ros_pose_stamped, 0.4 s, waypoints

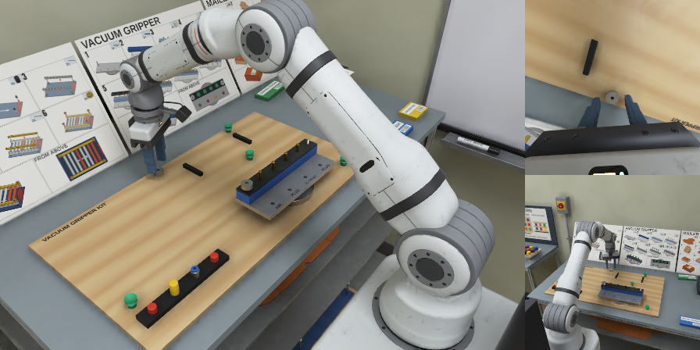R 713 14 49, 0 -1 -100, -43 90 0, 42. Base. Camera -35 549 680, 50 -62 -60, -78 -63 1
pose: {position: {x: 0.7135, y: 0.0140, z: 0.0489}, orientation: {x: 0.221, y: -0.975, z: 0.002, w: 0.002}}
gripper: {position: 0.0423}
base: {forward: 0.0000, left: 0.0000, turn_left: 0.000}

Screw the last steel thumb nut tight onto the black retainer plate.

pose: {position: {x: 0.7139, y: 0.0136, z: 0.0249}, orientation: {x: 0.220, y: -0.975, z: 0.003, w: 0.001}}
base: {forward: 0.0001, left: 0.0000, turn_left: 0.000}
